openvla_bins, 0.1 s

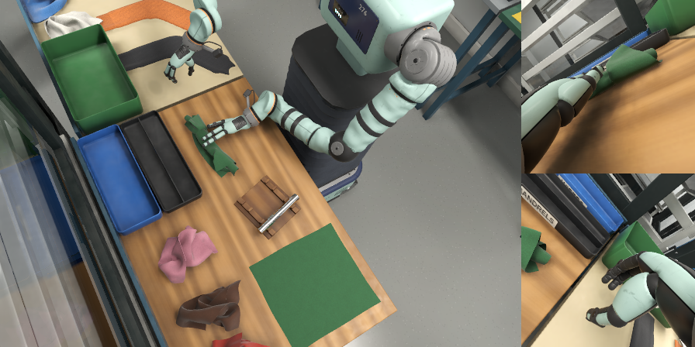R -246 -306 1253, -8 40 91, -87 42 -26, 40, tips 12 13 105, 18 65 105, 3 66 106. L -139 -124 1323, -60 39 70, 58 -39 71, 27, tips 47 -87 62, 22 -121 81, 4 -133 80. Base. Camera 1938, 8 -40 -91

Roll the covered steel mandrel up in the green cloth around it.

128 128 128 128 128 128 128 128 128 128 128 128 128 128 128 128 125 130 127 128 128 128 74 128 128 128 128 128 128 128 129 129 128 128 128
